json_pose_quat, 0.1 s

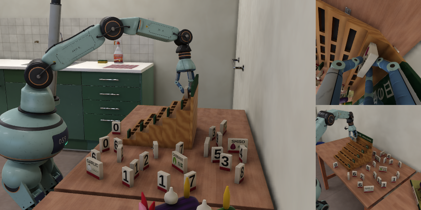R 609 243 1025, 14 -18 -97, 99 -7 16, 18, tips 0 -23 147, 11 8 146, -12 9 146. Base. Camera 754 -1328 1333, -18 95 -24, 98 18 0
{"arm": {"position": [0.609, 0.243, 1.025], "rotation": [0.115, 0.732, 0.672, -0.010], "gripper": 0.018, "thumb": [0.000, -0.023, 0.147], "index": [0.011, 0.008, 0.146], "middle": [-0.012, 0.009, 0.146]}, "base": [0.000, 0.000, 0.000]}

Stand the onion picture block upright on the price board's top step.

{"arm": {"gripper": 0.031, "thumb": [0.000, -0.031, 0.147], "index": [0.021, 0.013, 0.146], "middle": [-0.021, 0.014, 0.146]}}
